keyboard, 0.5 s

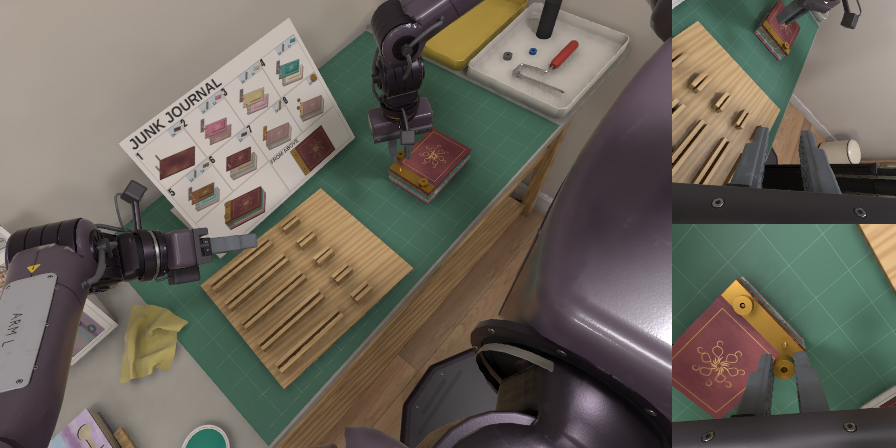R 36 734 599, 0 100 0, -99 0 -17, 18. L -217 581 330, 73 57 39, 68 -67 -29, 26. Base. Camera 831, -11 85 51, 99 13 0

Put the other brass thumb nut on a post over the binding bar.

R> d2 f2 q44 x18
